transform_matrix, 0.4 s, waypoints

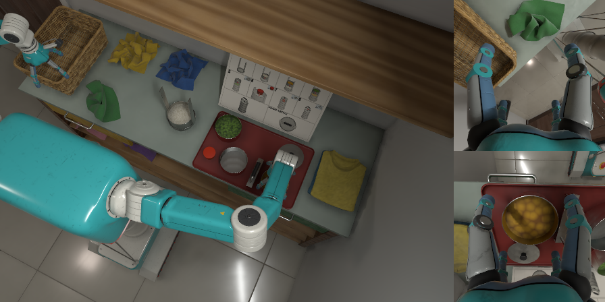R 337 -611 87, 0 0 -100, 71 71 0, 126, tips 0 -72 124, 73 0 123, 0 72 124, -73 0 124. L 338 298 275, -1 0 -100, 0 -100 0, 126, tips 0 73 123, 73 0 123, 0 -73 123, -73 0 123. Base. Camera -44 -583 1330, 31 14 -94, 40 -92 0
right matrix: -0.706 0.708 0.004 0.337 0.708 0.706 -0.002 -0.611 -0.004 0.001 -1.000 0.087; gripper: 0.126; thumb: 0.000 -0.072 0.124; index: 0.073 0.000 0.123; middle: 0.000 0.072 0.124; ring: -0.073 0.000 0.124
left matrix: 1.000 0.004 -0.005 0.338 0.004 -1.000 -0.004 0.298 -0.005 0.004 -1.000 0.275; gripper: 0.126; thumb: 0.000 0.073 0.123; index: 0.073 0.000 0.123; middle: 0.000 -0.073 0.123; ring: -0.073 0.000 0.123
base: 0.000 0.000 0.000

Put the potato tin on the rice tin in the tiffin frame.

right matrix: -0.706 0.708 -0.001 0.338 0.708 0.706 -0.013 -0.613 -0.009 -0.010 -1.000 0.041; ring: -0.072 0.000 0.124
left matrix: 1.000 0.003 -0.007 0.339 0.003 -1.000 -0.004 0.298 -0.007 0.004 -1.000 0.275
